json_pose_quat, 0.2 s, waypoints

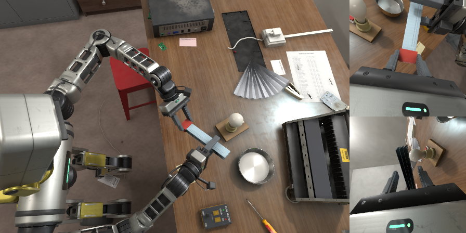R 598 86 180, 70 69 -21, -2 -27 -96, 51. L 496 174 165, 41 -63 -66, -71 -67 19, 43. Camera 433 -118 1001, 3 36 -93, 100 -5 1
{"right": {"position": [0.598, 0.086, 0.180], "rotation": [0.556, -0.741, 0.232, -0.295], "gripper": 0.051}, "left": {"position": [0.496, 0.174, 0.165], "rotation": [0.240, 0.852, -0.325, 0.332], "gripper": 0.043}}

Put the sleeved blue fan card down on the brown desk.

{"right": {"position": [0.568, 0.054, 0.192], "rotation": [0.557, -0.742, 0.231, -0.294]}, "left": {"position": [0.493, 0.206, 0.150], "rotation": [0.223, 0.857, -0.331, 0.326], "gripper": 0.033}}
